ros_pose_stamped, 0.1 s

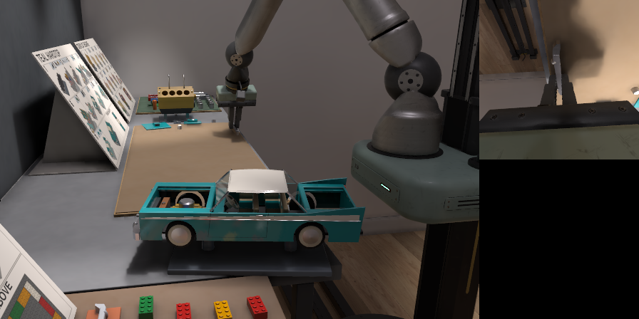R 372 -391 31, 1 -35 -94, 100 4 0, 8. Base. Camera 581 886 323, -17 -94 -30, -98 17 0
pose: {position: {x: 0.3724, y: -0.3905, z: 0.0313}, orientation: {x: 0.683, y: 0.709, z: -0.122, w: 0.126}}
gripper: {position: 0.0078}
base: {forward: 0.0000, left: 0.0000, turn_left: 0.000}

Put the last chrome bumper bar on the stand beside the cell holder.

pose: {position: {x: 0.3712, y: -0.3851, z: 0.0523}, orientation: {x: 0.687, y: 0.706, z: -0.118, w: 0.125}}
gripper: {position: 0.0000}
base: {forward: 0.0000, left: 0.0001, turn_left: 0.000}
